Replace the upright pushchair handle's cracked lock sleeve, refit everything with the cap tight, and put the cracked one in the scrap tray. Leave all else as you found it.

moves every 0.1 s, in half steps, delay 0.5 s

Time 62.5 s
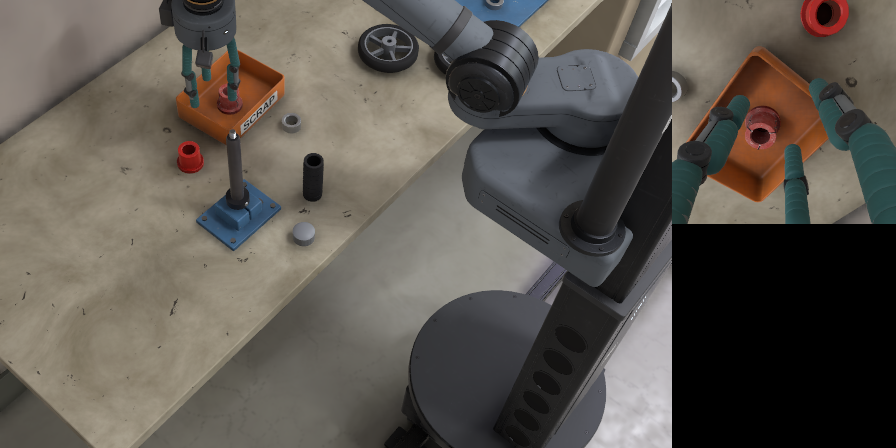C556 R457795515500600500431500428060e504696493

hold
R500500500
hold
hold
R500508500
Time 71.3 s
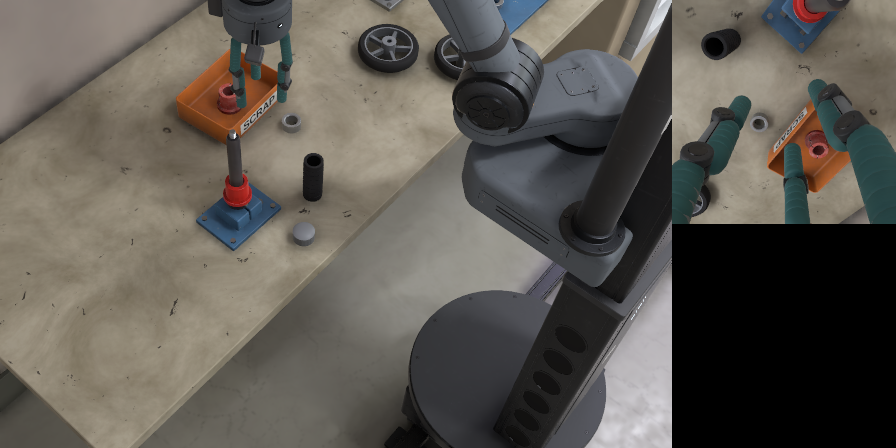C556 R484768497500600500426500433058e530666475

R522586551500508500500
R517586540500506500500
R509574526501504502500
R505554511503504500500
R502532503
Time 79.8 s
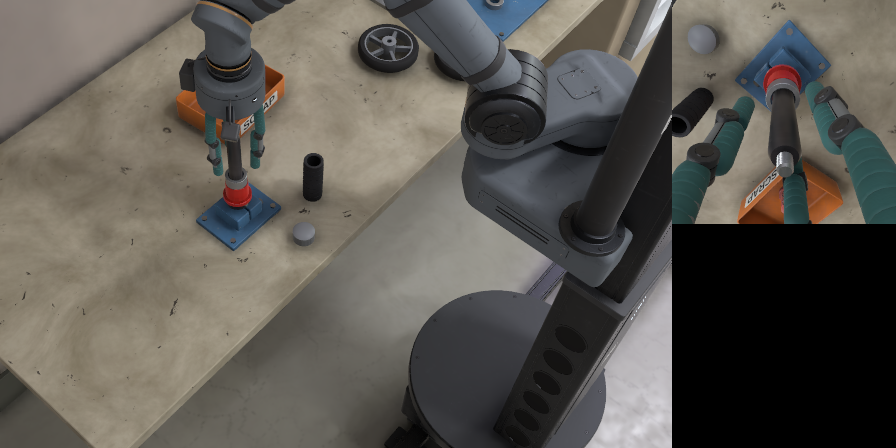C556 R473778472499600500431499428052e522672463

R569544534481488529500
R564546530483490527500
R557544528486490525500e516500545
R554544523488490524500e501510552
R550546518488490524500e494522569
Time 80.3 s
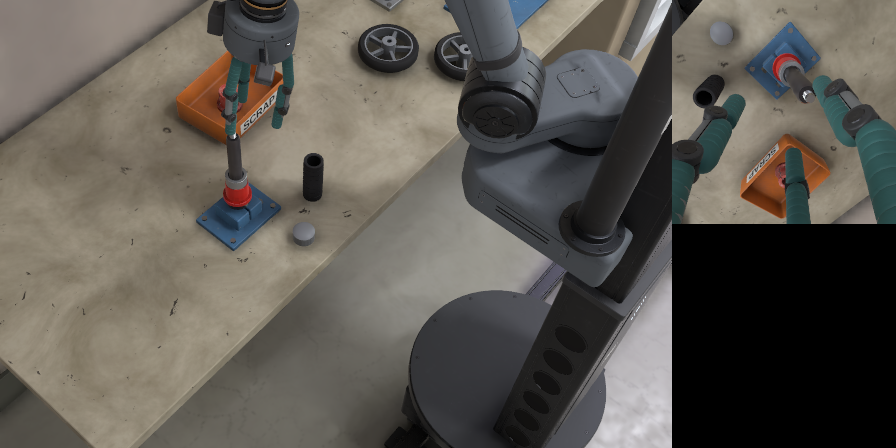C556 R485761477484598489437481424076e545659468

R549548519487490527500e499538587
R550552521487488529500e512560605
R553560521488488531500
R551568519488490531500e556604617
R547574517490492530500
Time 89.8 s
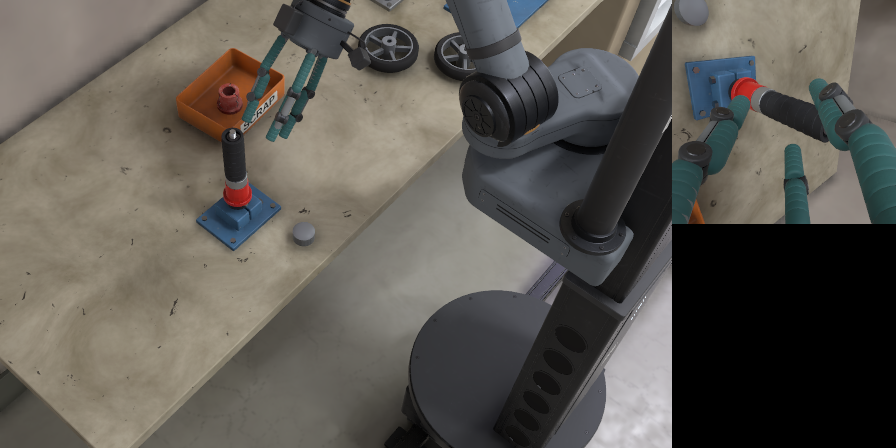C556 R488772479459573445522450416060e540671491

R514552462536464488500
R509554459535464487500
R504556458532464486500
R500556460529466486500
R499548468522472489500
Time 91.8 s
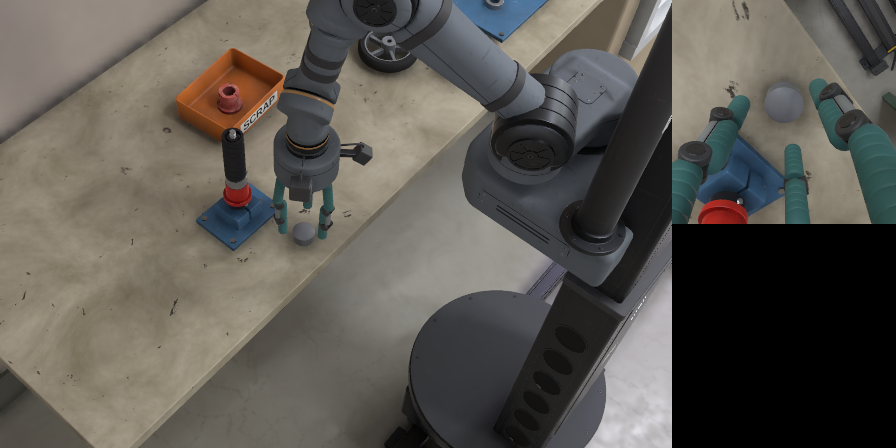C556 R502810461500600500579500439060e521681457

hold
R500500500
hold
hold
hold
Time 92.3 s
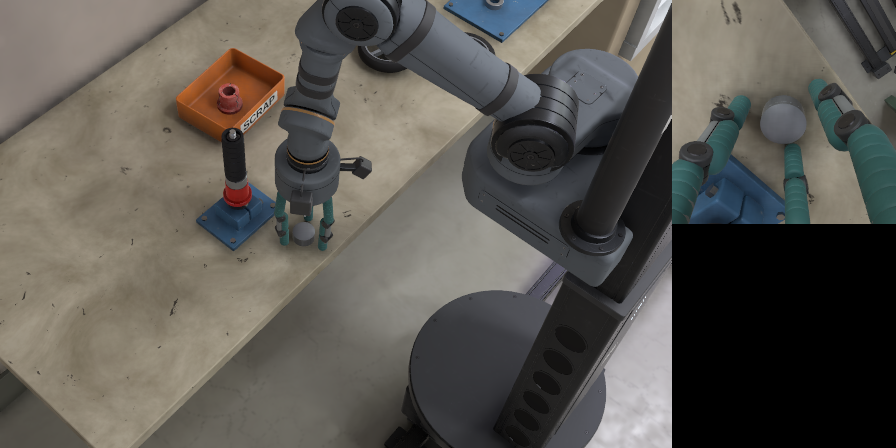C556 R502818461500600500579500439056e517688458

hold
hold
hold
hold
hold
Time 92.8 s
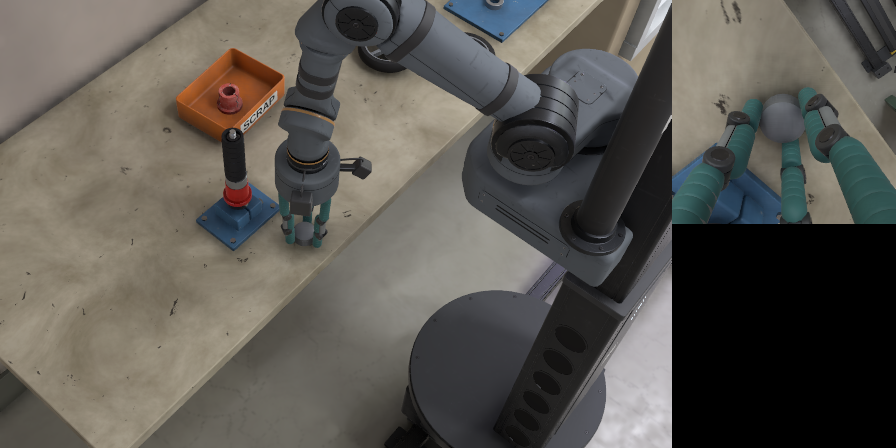C556 R502818461500600500579500439037e517688457

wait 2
R500486500
R500468500500496500500
R500444500500482500500
R496426501500470500500
R494412502500458500500
R491406504502450499500
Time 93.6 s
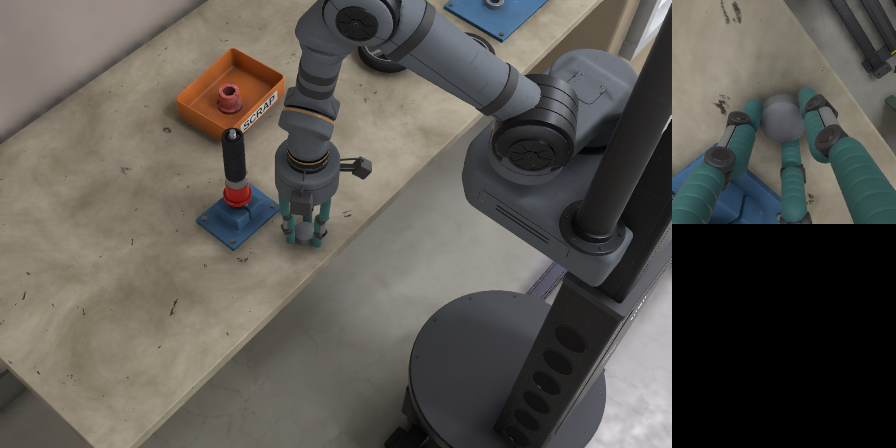C556 R502817461500600500579500439037e518687457

R486402505500444497500
R480402507500440497500
R473404510499438498500
R465406513500438500500
R459412515500438500500e520484507
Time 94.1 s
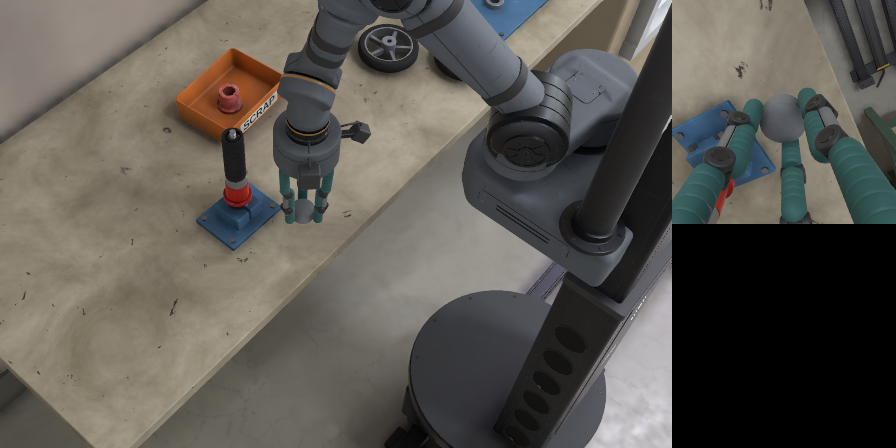C556 R501799461499600500592501461037e526675456

R451416518500438500500
R439424522500442500500
R428438528500446500500
R426466527499454498500
R433492524500462500500
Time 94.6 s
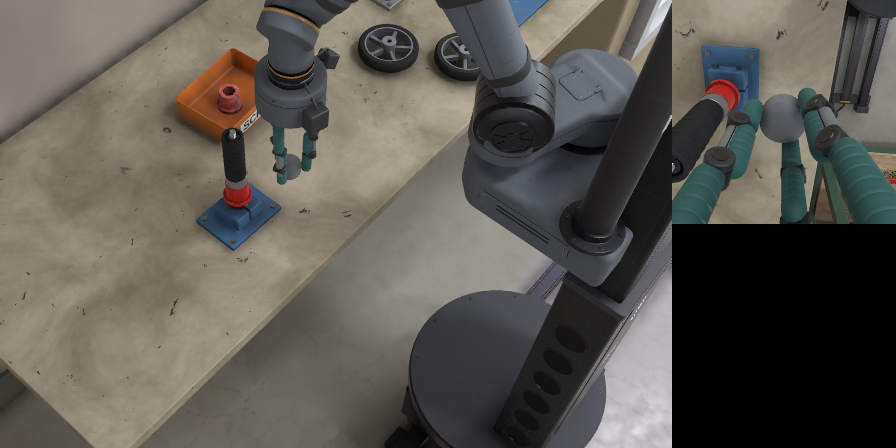C556 R493770465500600500598500522037e539662457

R456512515501476502500
R482520506500488503500
R496514501
hold
R500502500
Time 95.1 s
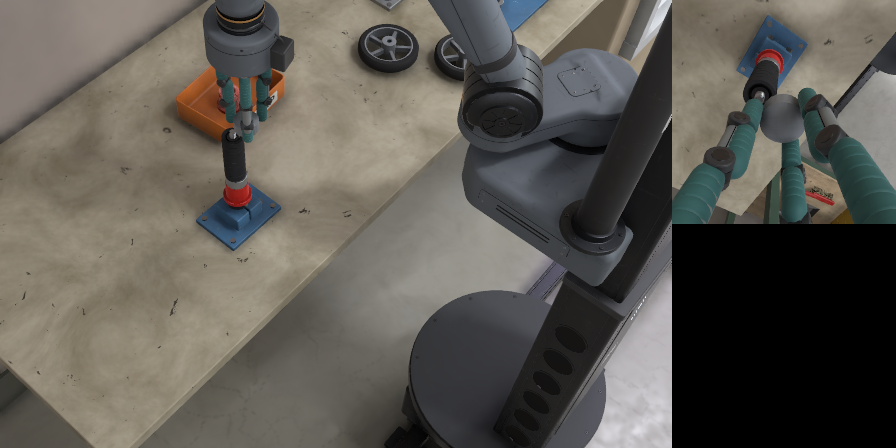C556 R476757471501600500578499563037e530665464

hold
hold
hold
hold
hold
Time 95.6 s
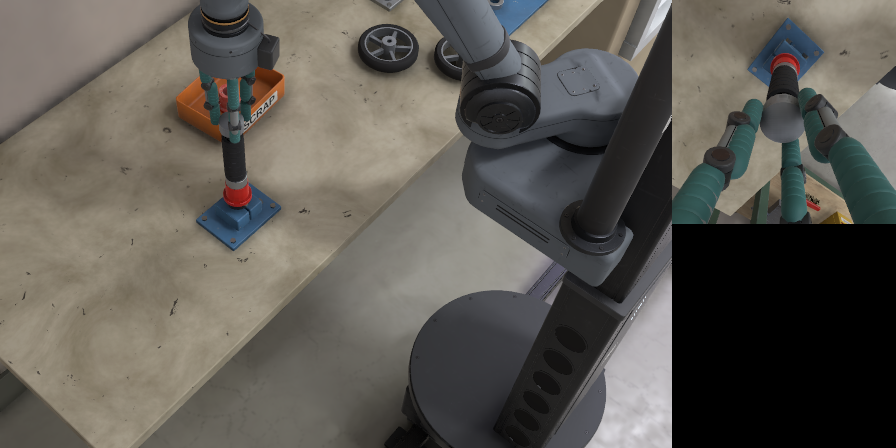C556 R474760472500600500574500567037e528666465

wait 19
R500504503
R500508503
R500510503
R500510500
R500508500
R498508501
hold
hold
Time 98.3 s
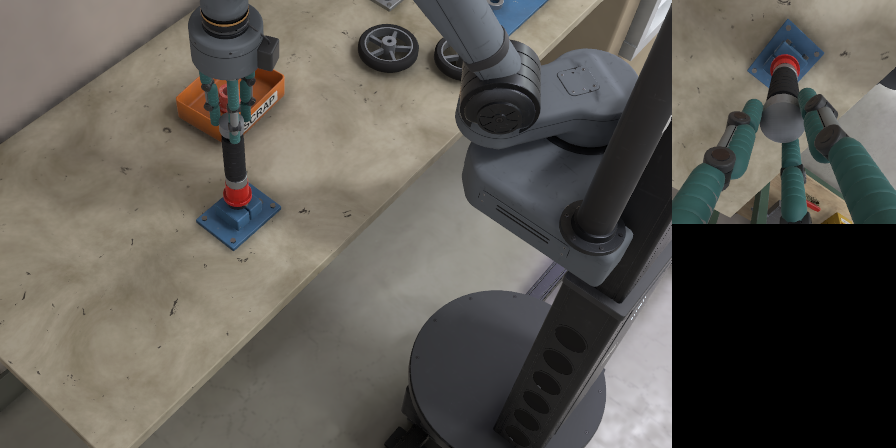C556 R474761472500600500574500567037e527666465

R500500503
hold
hold
hold
hold
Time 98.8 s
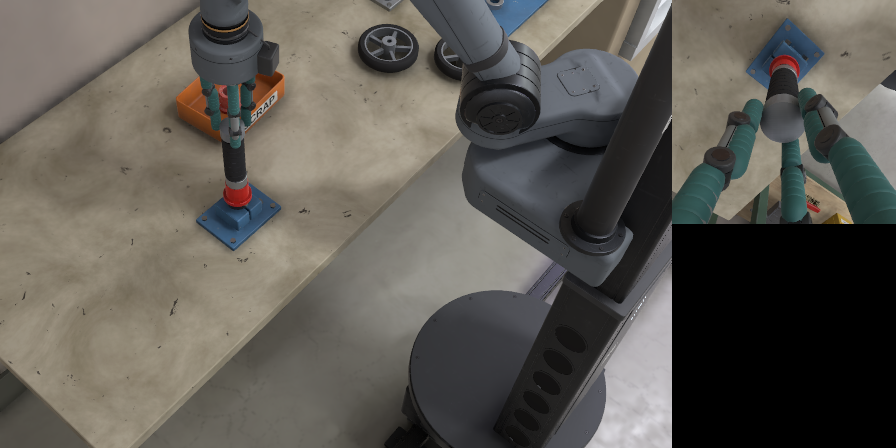C556 R474763472500600500574500567036e526667465

R500502503
R500504503
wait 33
R500504503502546499500
R500504503502592499500
R500504503500612500500
R500504503500612500500e499510486
R498504504500612500500
R498504504500612500500
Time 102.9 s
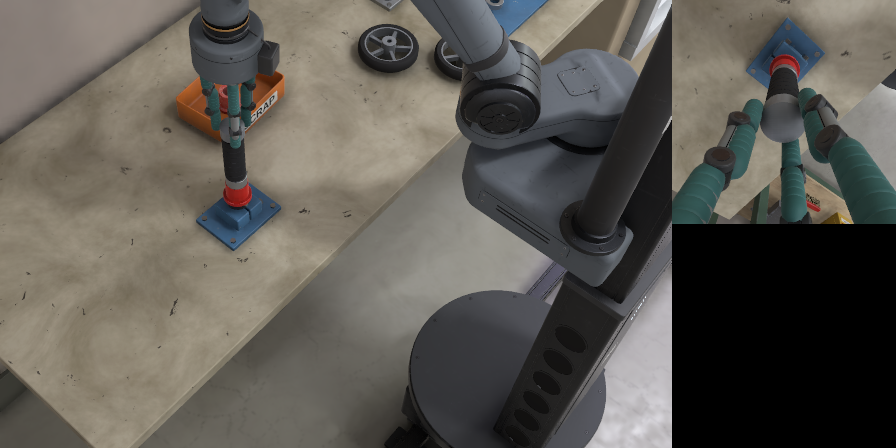C556 R474763472500600499577500564036e526667465

R498504504499614498500
R498504504499614498500
R499504506500612500500
R499504506500612500500
R499504506500614500500e503512490
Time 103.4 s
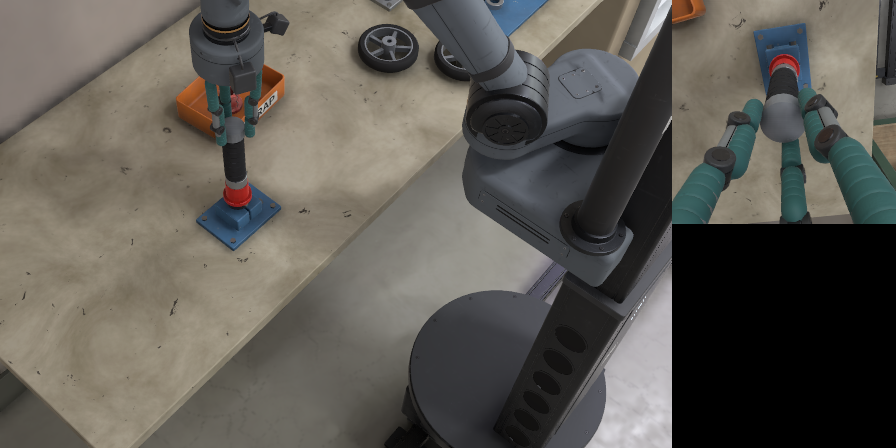C556 R474763472500600500598500478036e527668462

R499504506500614500500
R501504504500614500500
R501504504500612500500
R501504504500612500500
R501504504500614500500
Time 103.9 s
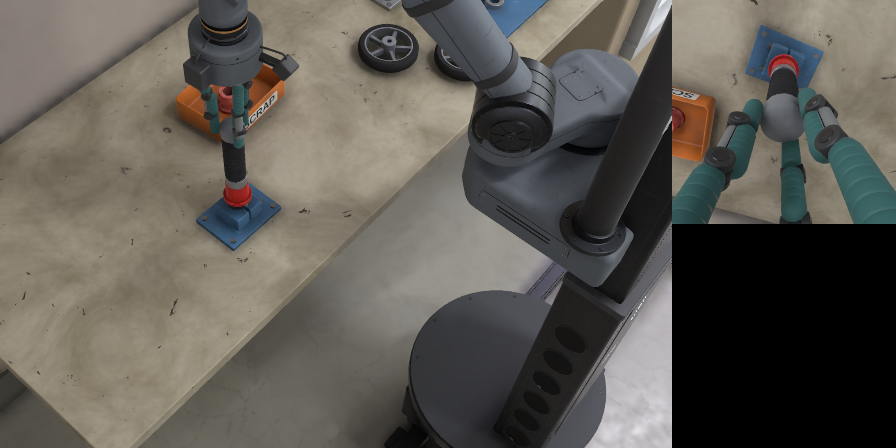C556 R474763472500600500530500405036e526670460

R501504504500614500500
R501504504500612500500e504514492
R501504504500612500500
R501504504500612500500
R501504504498612501500
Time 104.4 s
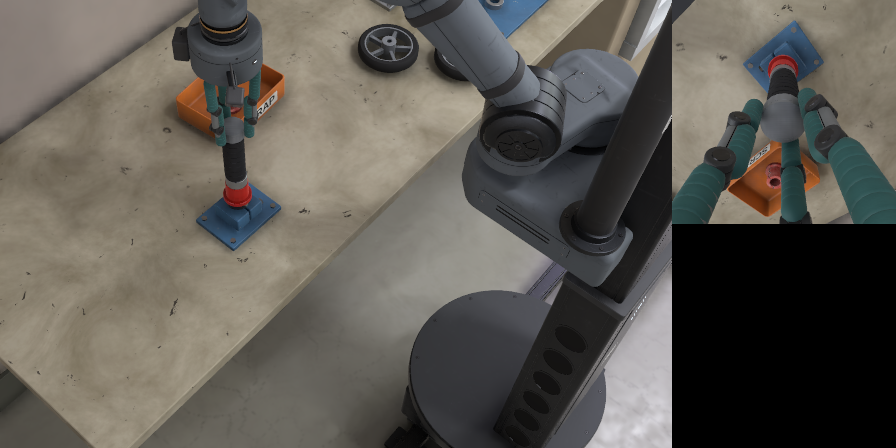C556 R473763472500600500425500434036e527673458

R501504504498606501517
R500504503500568500500
R500504503500518500500
R500500500500456500500
R502498499500410500500
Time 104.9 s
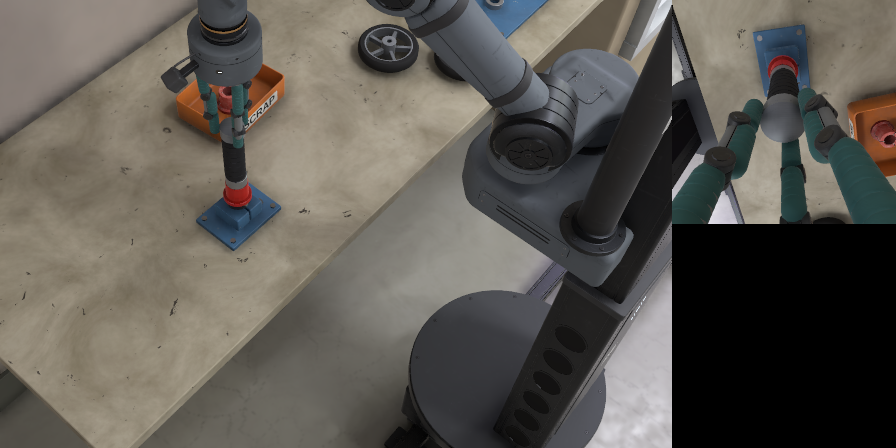C556 R473763472500600500405500531036e527675457

R502500499500392500500e501494502
R500500500500390500500
R500500500500390500500
R500500500500388500500
R500500500500388500500
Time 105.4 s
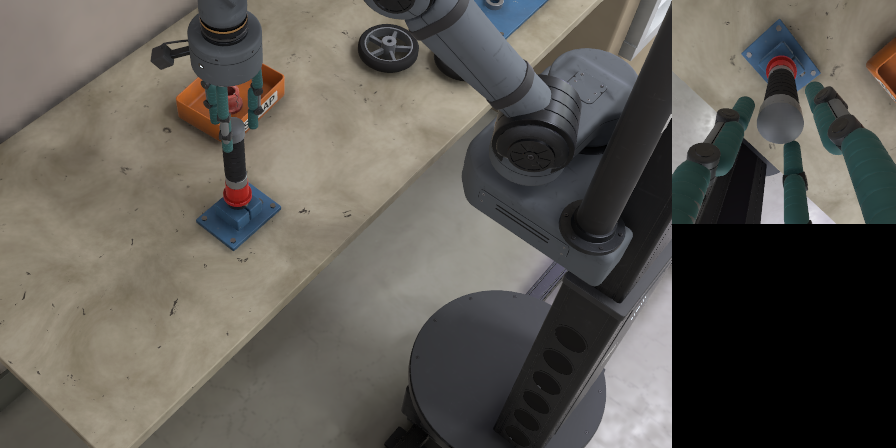C556 R473764472500600500411500546053e527675457

R500500500500390500500
R500500500500390500500
R500500500500390500500e498498504
R500500500500390500500
R500500500500388500500
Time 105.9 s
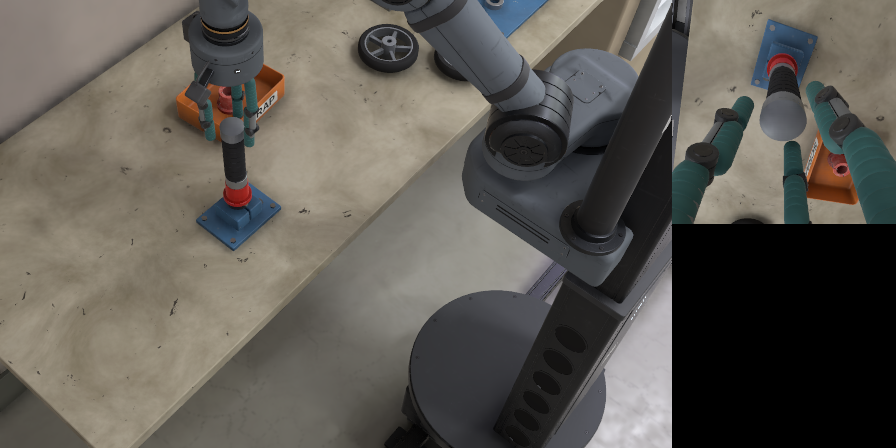C556 R474764472500600500410500456053e527673458

R500500500502388499500
R501500502502390499500
R500500500500390500500
R500500500500388500500
R500500500500388500500e498498504
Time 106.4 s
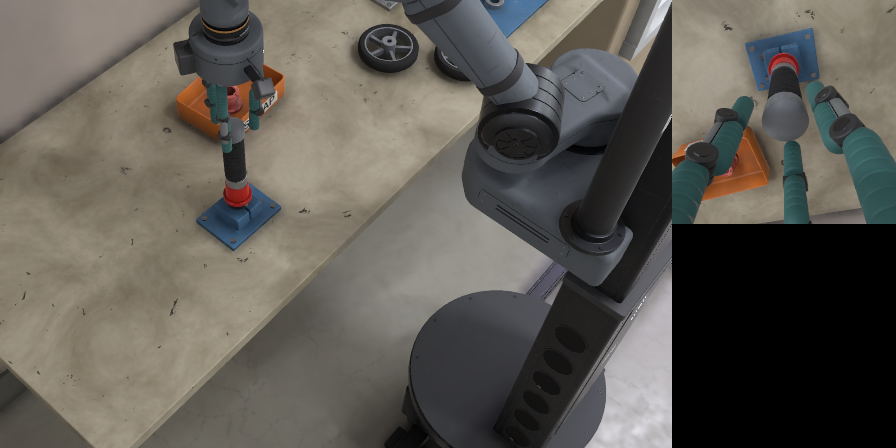C556 R474764472500600500503500400053e527670460

R500500500500390500500
R499500498500390500500
R501500502502390499500
R501500502500388500500
R500500500500396500471
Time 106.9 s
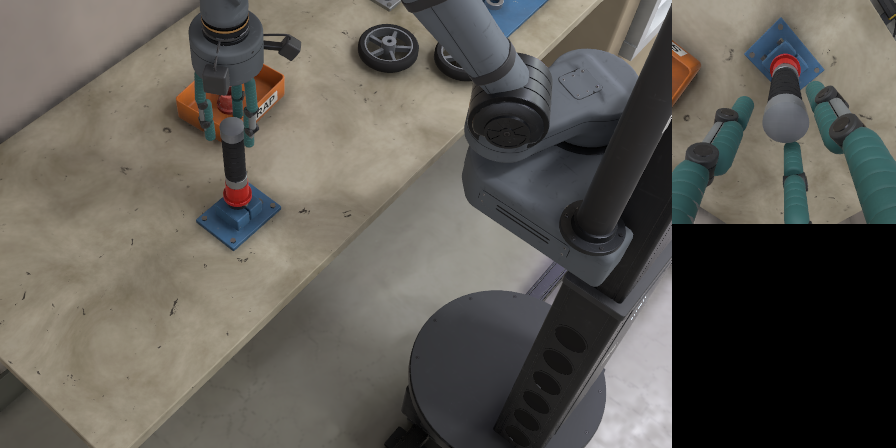C556 R474764472500600500583500444053e527668462

R500500500500434500500
hold
hold
hold
hold
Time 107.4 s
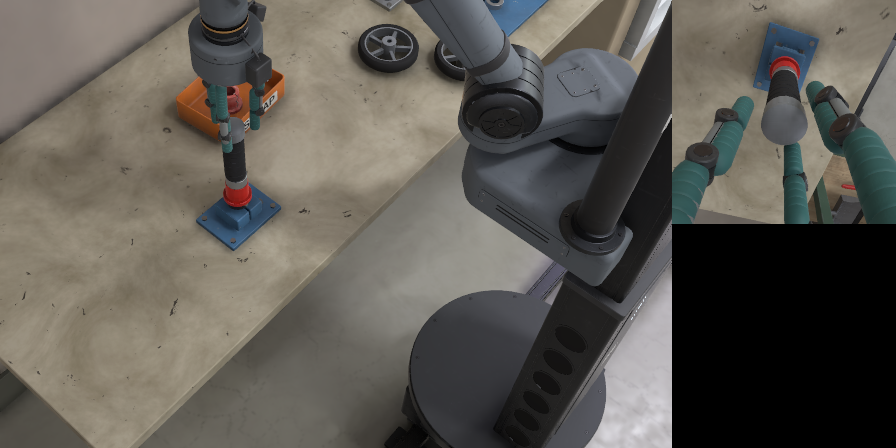C556 R474764472500600500586500552053e526667465

hold
hold
hold
R500500503500546500500
R500500503500592500500e502506486
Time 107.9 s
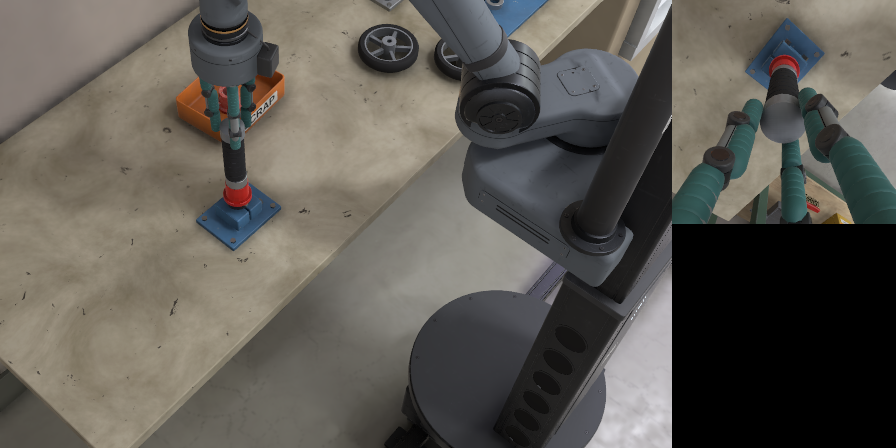C556 R474764472500600500574500567037e526667465

R500500503500612500500
R500500503500614500500
R500500503500612500500
R501500504500612500500
R501500504500612500500
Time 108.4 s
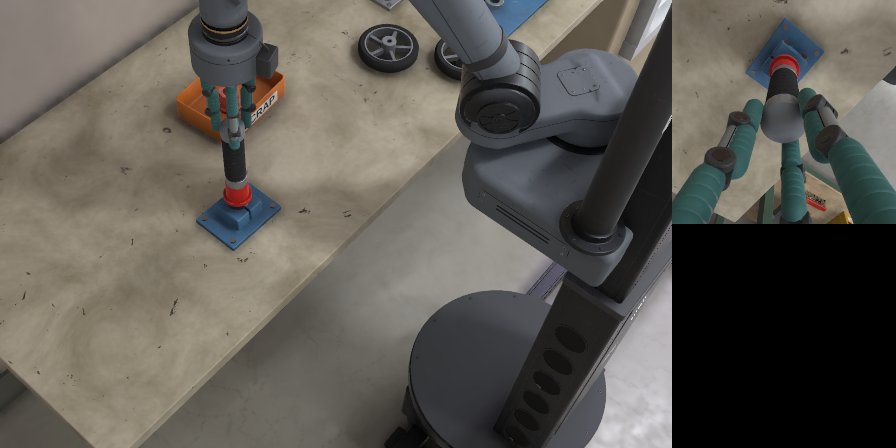C556 R474764472500600500582500557036e526667465

R501500504500612500500
R501500504498612501500e503512490
R501500504498612501500
R501500504500612500500
R501500504500612500500
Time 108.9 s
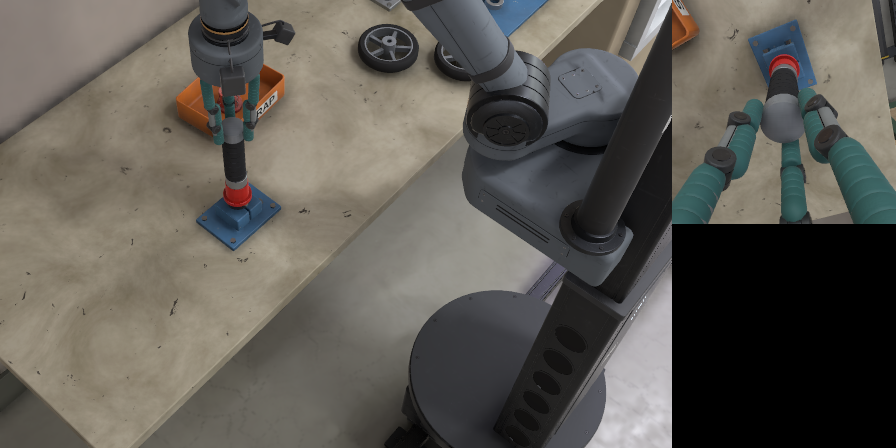C556 R474764472500600500586500449036e526669461

R501500504498612501500
R501500504498612501500
R501500504500612500500
R501500504500610500500
R501500504500612500500e504512492
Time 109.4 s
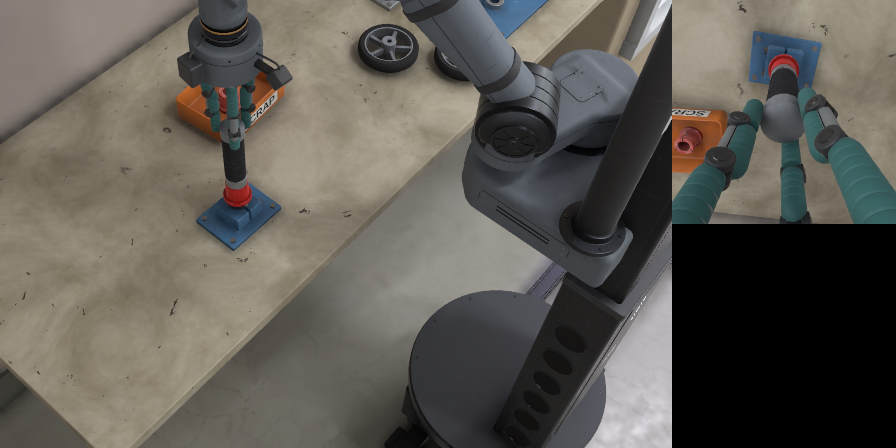C556 R473764472500600500498500400036e527671459

R501500504500612500500
R501500504498612501500
R500500503498612501500
R500500503500612500500
R500500503498604501517
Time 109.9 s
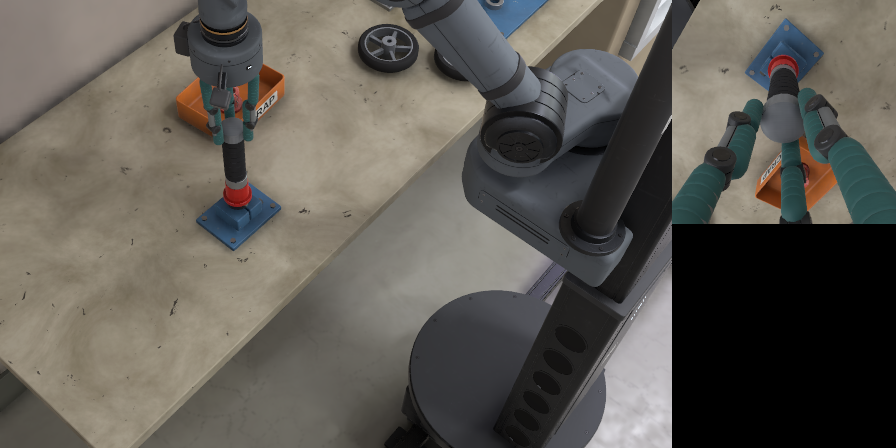C556 R473764472500600500413500451036e527673458

R500500503498564501500
R500500503500514500500
R500500500500456500500
R500502497500412500500e500500500
R499500498500392500500
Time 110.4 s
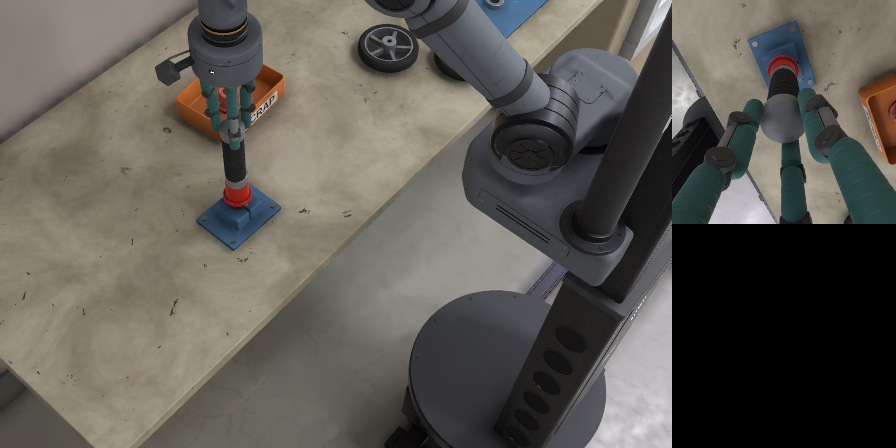C556 R474764472500600500409500542036e527675457

R500500500500388500500
R501500502500388500500
R500500500500390500500
R500500500500390500500
R500500500500388500500
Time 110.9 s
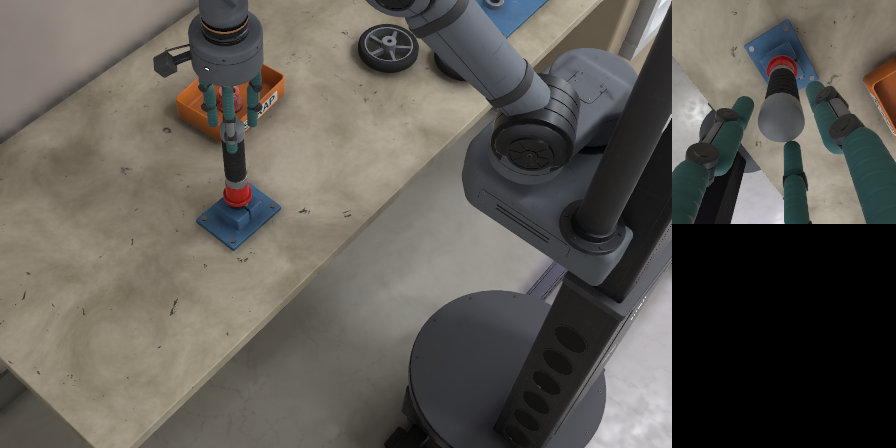C556 R474764472500600500404500528053e527675457

R500500500500388500500
R500500500500390500500e501496502
R500500500500390500500
R502500499500388500500
R498500501500390500500
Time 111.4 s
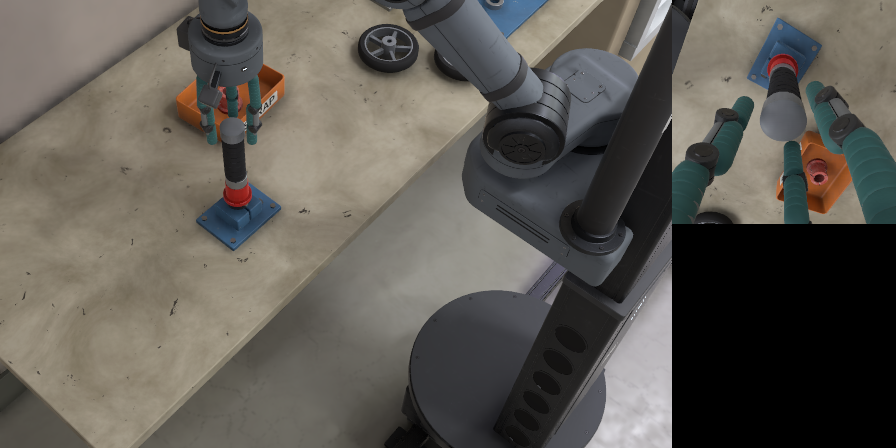C556 R474764472500600500421500439053e527673458

R498500501500390500500
R500500500500388500500
R502500499500388500500
R500498500500390500500e502496503
R501498502501390502500
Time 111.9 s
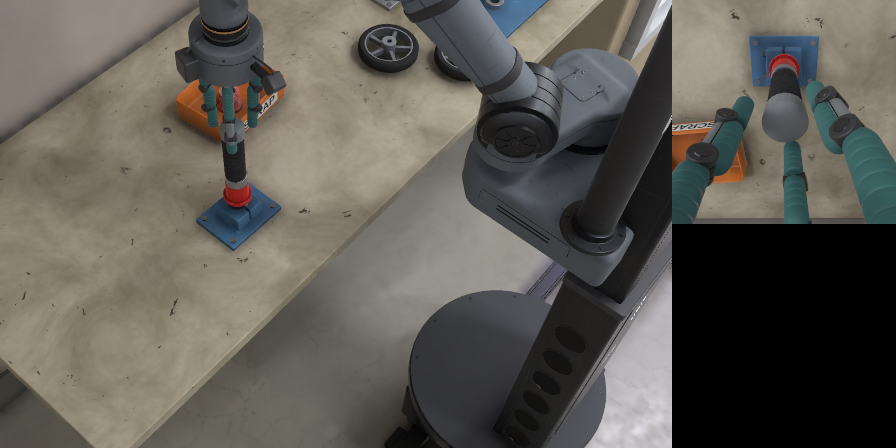C556 R474764472500600500514500401053e527671460

R502500499501388502500
R500500500502390499500
R498500501502390499500
R500500500500396500471
R502500499500434500500
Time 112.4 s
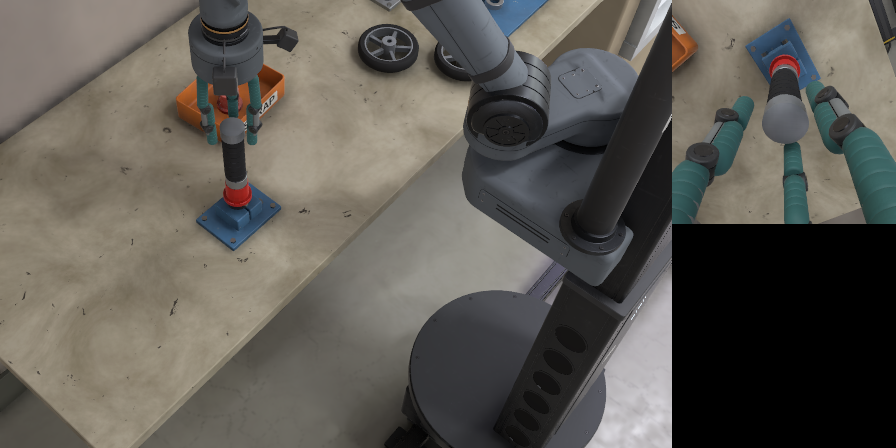C556 R473764472500600500596500471053e527668462

R500500500
hold
hold
R500500503500500500500
hold
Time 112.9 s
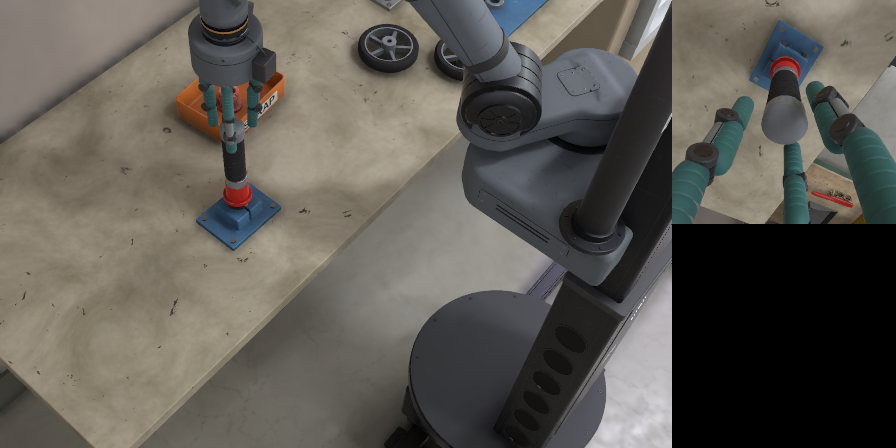C556 R474764472500600500581500559053e526667464

hold
hold
R500500503500548500500
R500500503500594500500e501508487
R500500503500612500500
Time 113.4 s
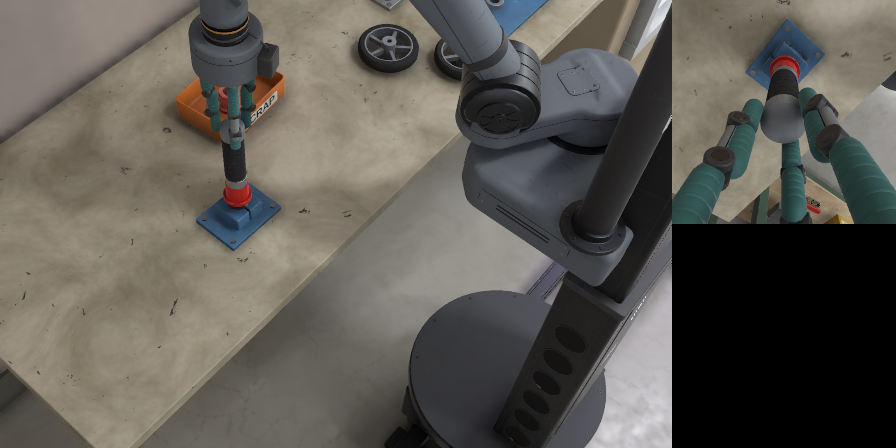C556 R473764472500600500574500567037e526667465

R500500503500612500500
R500500503498612501500
R500500503498612501500
R500500503498612501500
R500500503498612501500e501510492
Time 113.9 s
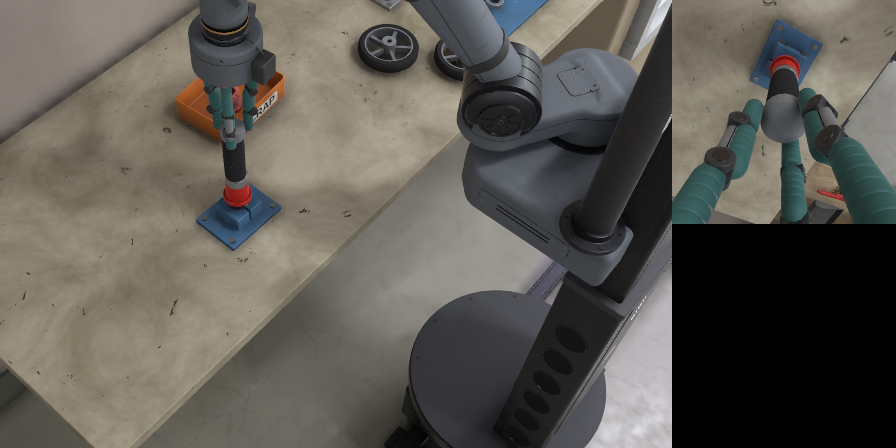C556 R473764472500600500592500539036e526667463

R500500503498612501500
R500500503498612501500
R500502503498610501500
R500502503498610501500
R500502503498612501500
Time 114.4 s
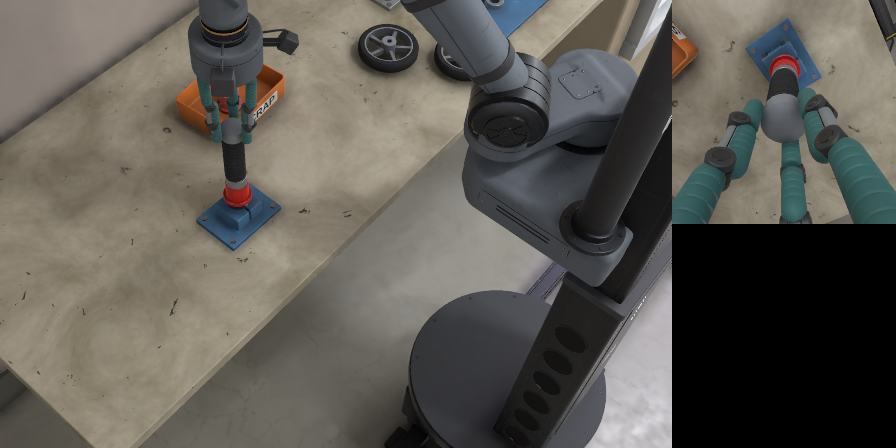C556 R474764472500600500580500440036e526669461

R500502503498612501500e504512492
R500502503498612501500
R500502503501612502500
R501502504500612500500
R501502504500610500500
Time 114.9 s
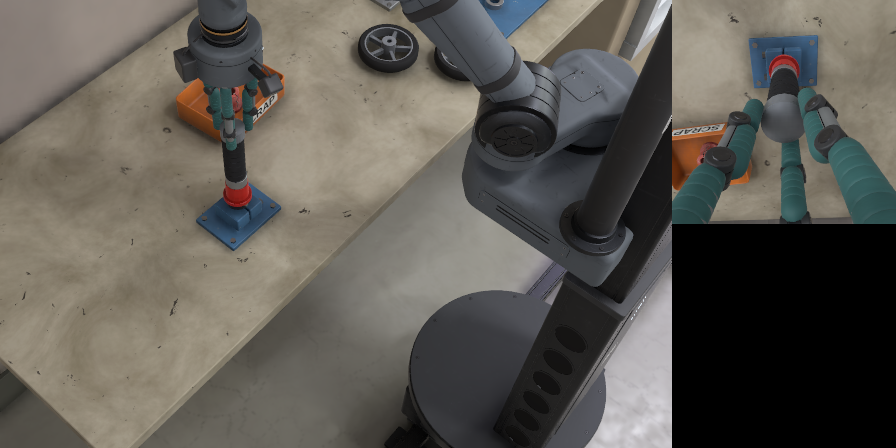C556 R474764472501600500488500401036e526671459

R501502504500612500500
R501502504500612500500
R501502504500612500500e504514495
R501502504500604500517
R501502504500566500500
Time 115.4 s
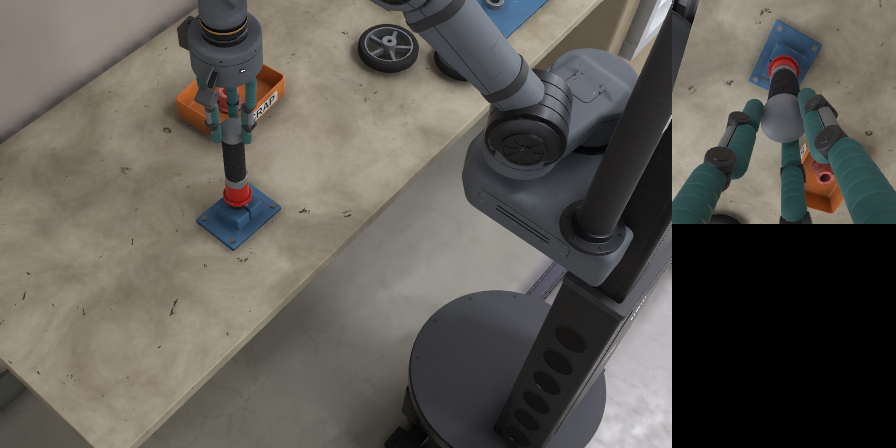C556 R474764472501600500404500471036e527674458

R500502503500516500500
R497500500500456500500
R499500498500410500500
R502500499501392502500
R500500500501388502500
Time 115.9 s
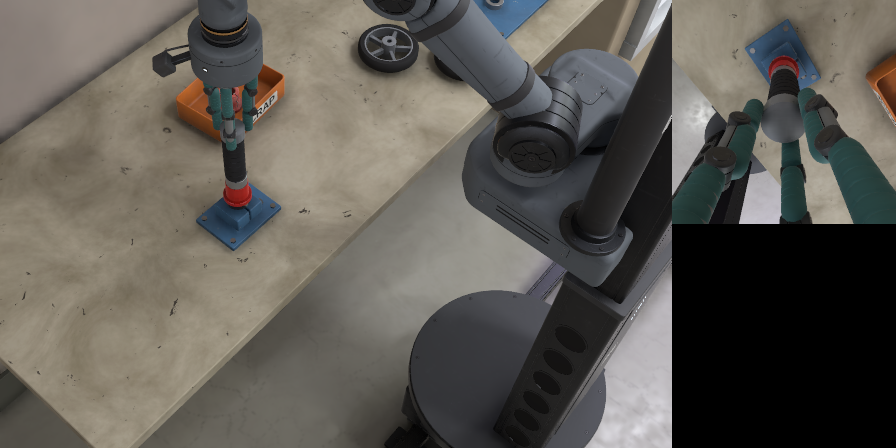C556 R474764472500600500422500563039e527676457

R499498498500388500500
R500500500499390498500e498498504
R500500500500390500500
R502500499500388500500
R500500500500388500500
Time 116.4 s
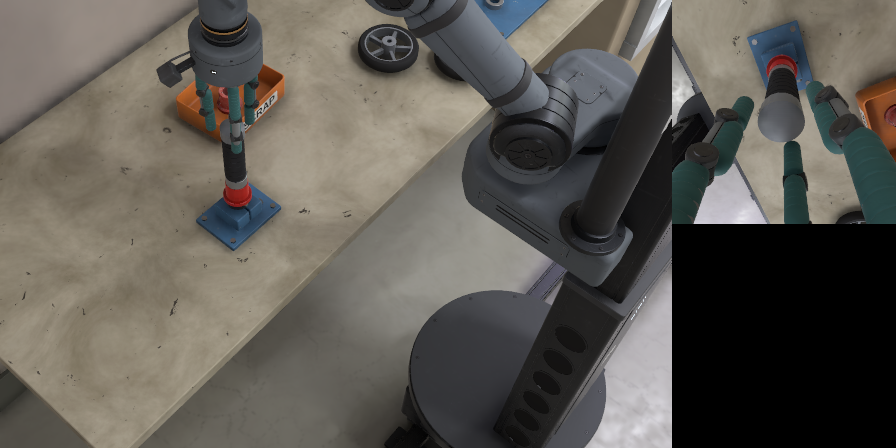C556 R474764472500600500400500507053e527674457

R498502501500388500500
R500500500500390500500
R502498499500390500500
R502500499500390500500
R498500501500390500500e500500503
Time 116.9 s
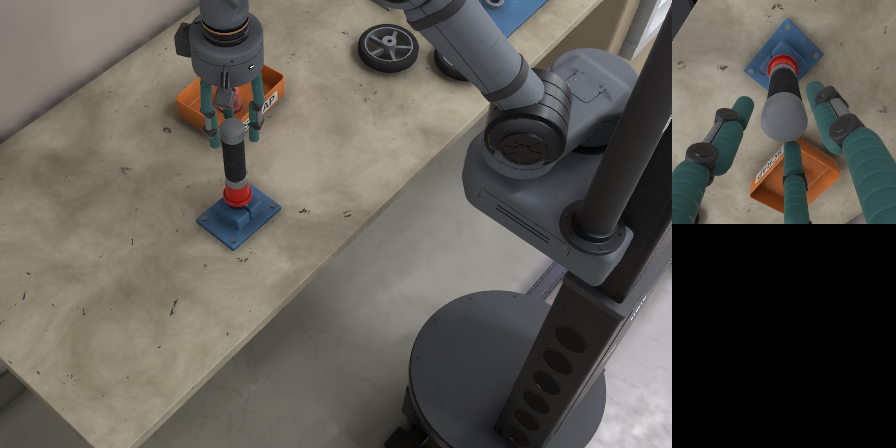C556 R474764472500600500435500424053e527673458

R498500501502390499500
R502500499503388500500
R500500500500388500500
R501500502500390500500
R501500502500390500500
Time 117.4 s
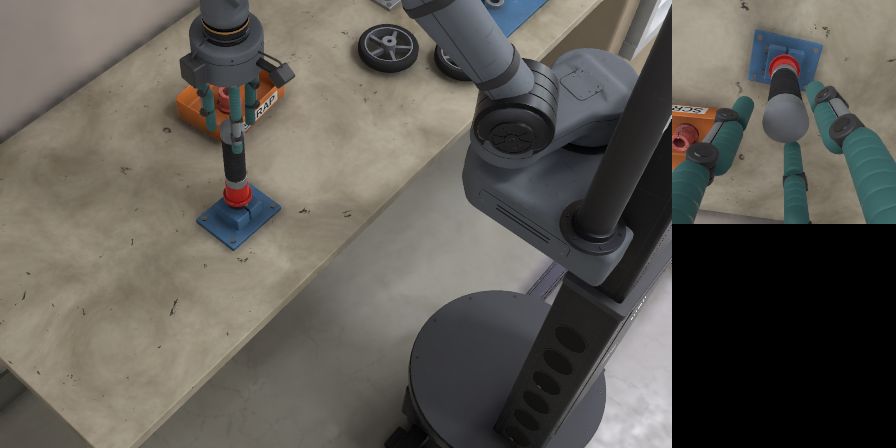C556 R474764472500600500534500406053e527670460

R500500500500388500500
R499500498500388500500
R500500500500398500471
R500500500500436500500
R500500500500476500500
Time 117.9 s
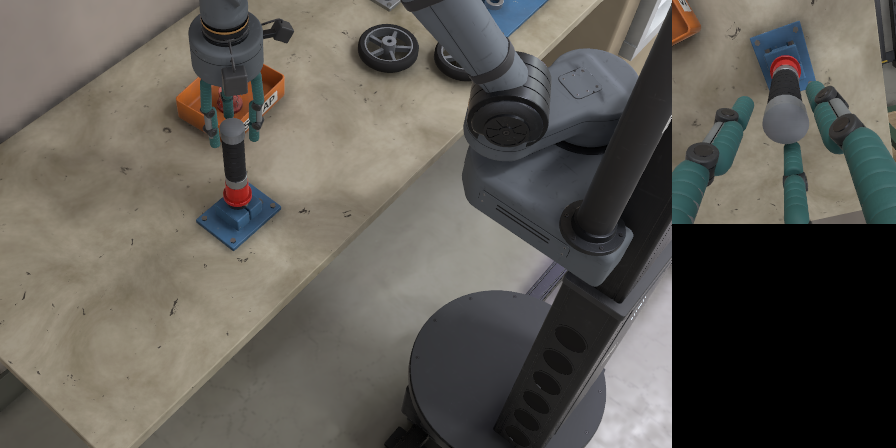C556 R474764472500600500598500482053e526668462

hold
hold
hold
hold
hold
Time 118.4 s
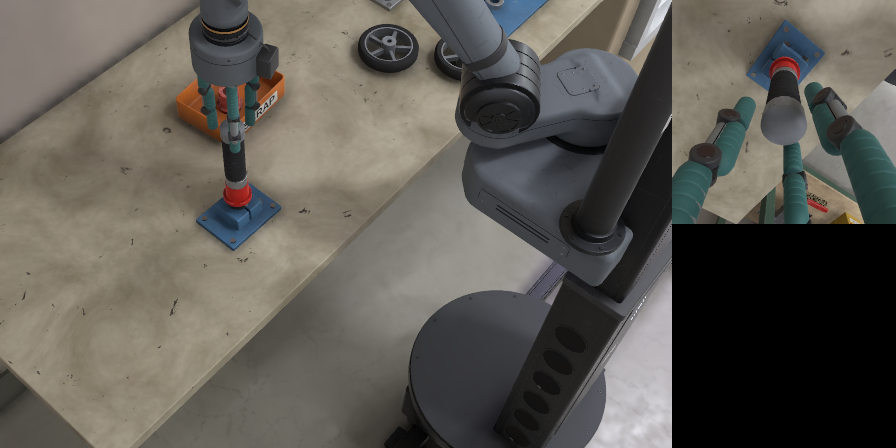C556 R473764472500600500574500567043e526667465

R500500503500546500500e502506489
R500500503500590500500
R500500503500606500500
R501500504500608500500
R501500504500608500500
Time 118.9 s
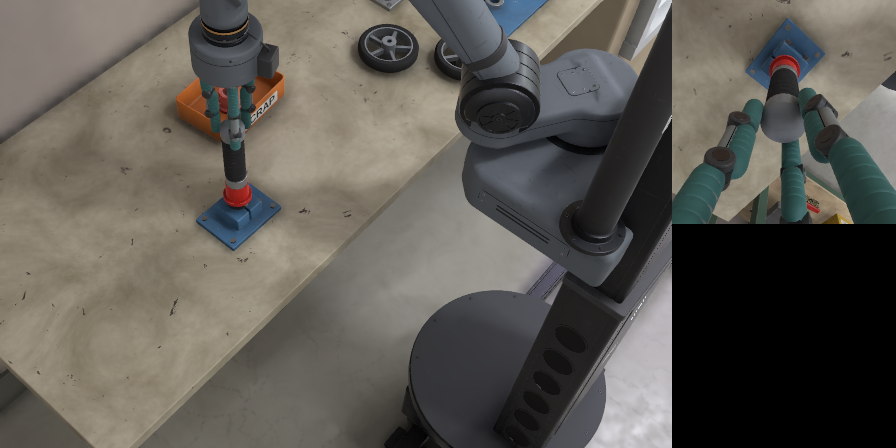C556 R473764472500600500574500567036e526667465

R501500504500606500500
R501500504500606500500
R501500504498606501500
R501500504498608501500e501510492
R501500504498608501500
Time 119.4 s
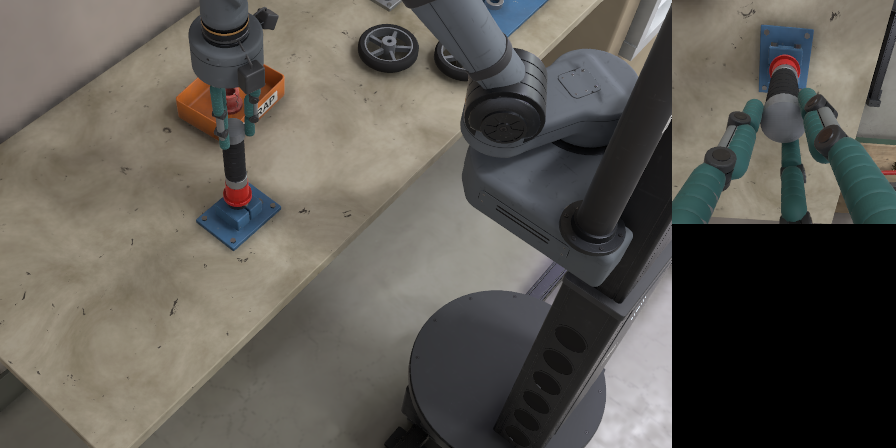C556 R474764472500600500600500501036e526668462

R501500504498606501500
R501500504498606501500
R501500504498606501500
R501500504498608501500
R501500504498608501500
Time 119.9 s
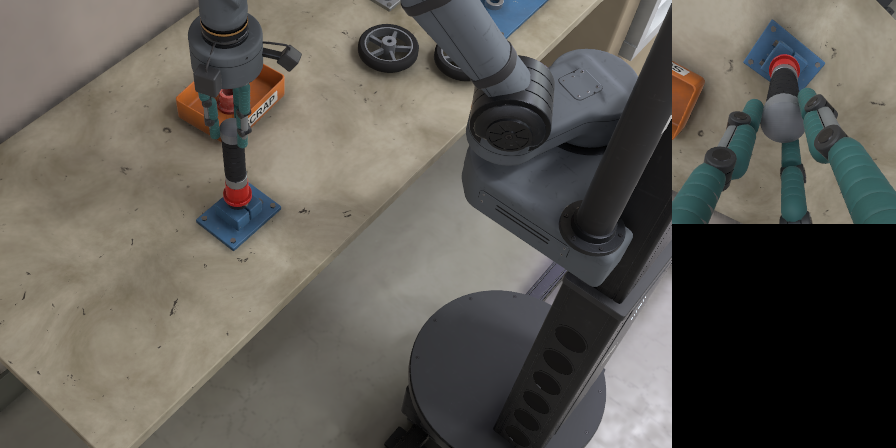C556 R473764472500600500546500411036e526670460

R501500504498608501500e505512494
R500500503498606501500
R500500503500606500500
R500500503500606500500
R500502503500608500500
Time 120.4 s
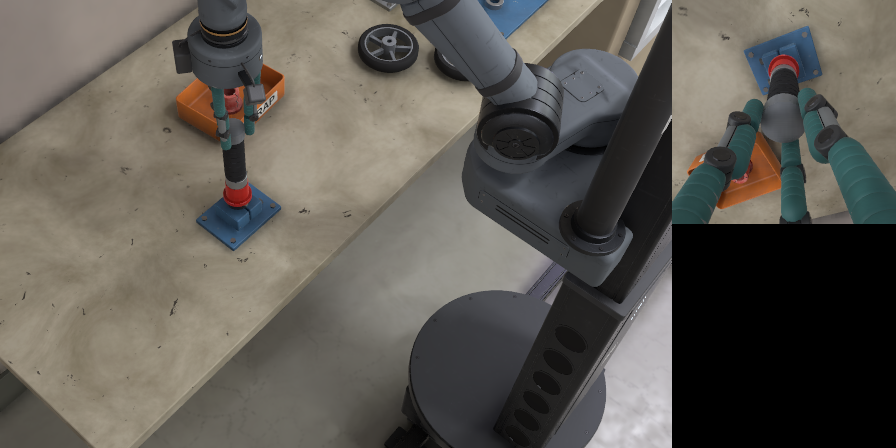C556 R473764472501600500450500413036e526672459

R500502503500608500500
R500502503498604501500
R500502503498596501500
R500502503500584500500e504512495
R500502503500570500500
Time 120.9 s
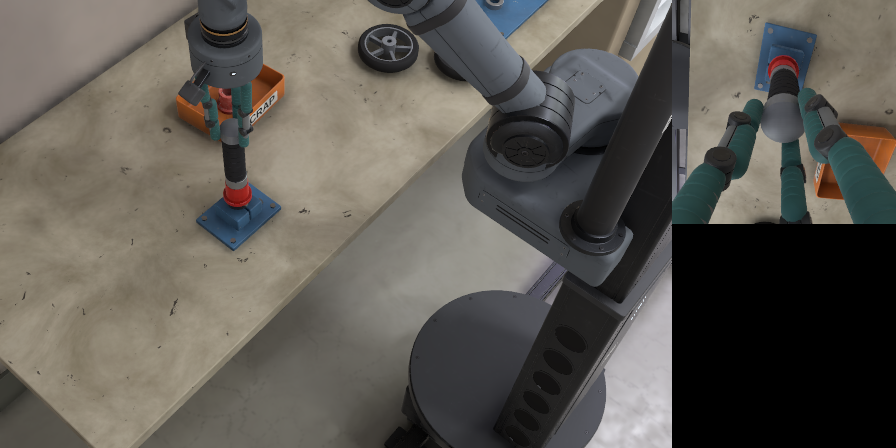C556 R474764472500600500400500495036e527675457

R500502503500558500500
R500502503500548500500
R500502503500542500500
R500502503500538500500
R500502503501534502500
